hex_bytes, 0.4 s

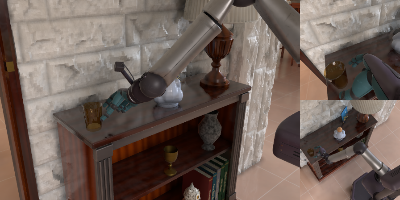R -148 411 935, -71 70 0, 0 0 100, 80, tips 15 -1 124, 24 94 125, 6 95 126, -10 40 66, -22 39 59. Camera 800, 0 37 93, 100 0 0

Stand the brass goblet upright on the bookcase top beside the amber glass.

4EE77B4B879184B86813A800800800800800800800800800800800800800800800
